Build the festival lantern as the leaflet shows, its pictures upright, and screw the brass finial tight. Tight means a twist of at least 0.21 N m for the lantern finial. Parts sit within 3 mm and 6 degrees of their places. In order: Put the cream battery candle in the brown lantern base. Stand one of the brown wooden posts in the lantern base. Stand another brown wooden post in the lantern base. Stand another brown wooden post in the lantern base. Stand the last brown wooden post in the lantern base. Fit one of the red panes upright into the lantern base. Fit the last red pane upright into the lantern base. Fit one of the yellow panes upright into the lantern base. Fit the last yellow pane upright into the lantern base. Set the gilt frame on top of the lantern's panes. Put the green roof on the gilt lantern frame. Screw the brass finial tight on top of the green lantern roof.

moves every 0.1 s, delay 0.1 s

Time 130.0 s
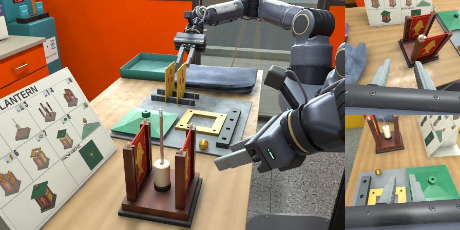C527 R510593528472554421406500534024e590557619 L525583369436561547559500581045e630582360

R495507554501499499500
R495507553e512508505
R495507553501500500500
R494507554502500500500
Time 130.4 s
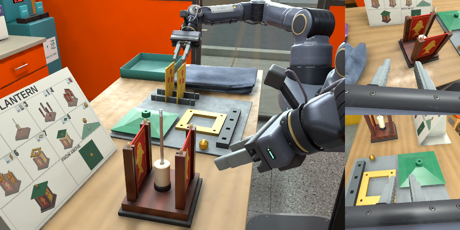C527 R507596551473555421406500533024e597563622 L525582369436561547559500581045e630582360

R494507552
R494507553
R495507551501499499500
R496506547
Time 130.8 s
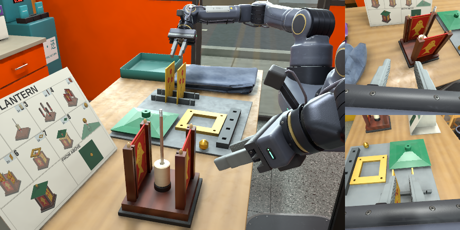C527 R505600574473556422405500533024e599566623 L525583369436561547559500581045e630582360

R497505535502500500500
R498503522
R499501510
hold
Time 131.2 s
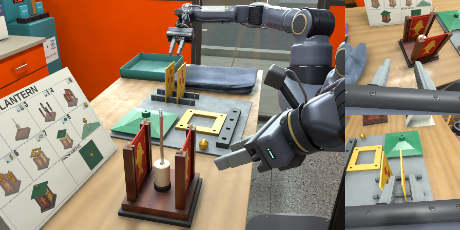C527 R503601588474557422405500532024e597567622 L525583369436562547559500581045e630582360

R501499500500500500500
hold
R500500499
R499502496
R498504492
R497509486
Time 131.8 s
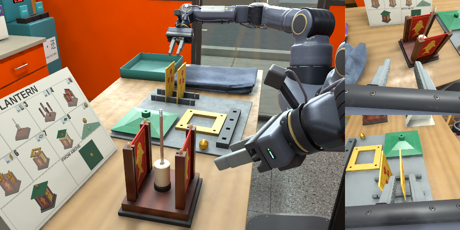C527 R503602587474557422405500532024e596567622 L525583369436562547559500581045e630582360

R495513480
R494514478
R494513480
R495512482
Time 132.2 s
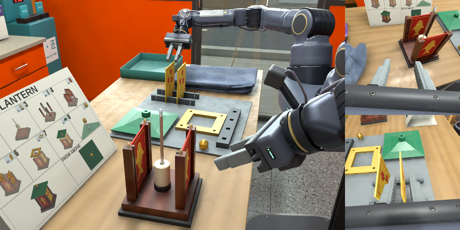C527 R501607580474558423405500532024e594570621 L525583369436562547559500581045e630582360

R496510486
R497507490
R499504494
R500501498
